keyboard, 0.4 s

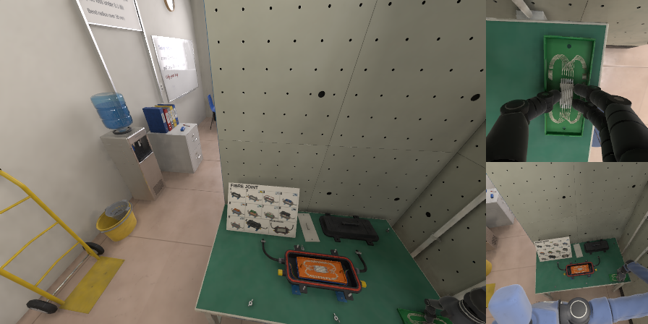R 751 903 157, 0 100 -1, -16 0 -99, 20, tips 0 -22 176, 15 21 178, -15 20 178. Base. Camera 930, 0 57 82, 100 1 0

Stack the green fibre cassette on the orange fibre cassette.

> w1 x18 thumb 0 4 -2 index 0 -6 -1 middle 0 -7 0
